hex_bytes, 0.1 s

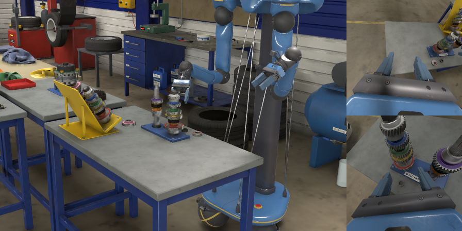R 36 646 2354, -19 66 -73, -96 2 26, 70. L 401 484 2043, -75 59 -31, -38 0 92, 55. Base. Camera 815, 0 30 95, 100 -1 0

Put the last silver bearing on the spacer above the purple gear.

7C472E8C083080E7D341B800800800800800800690800800800
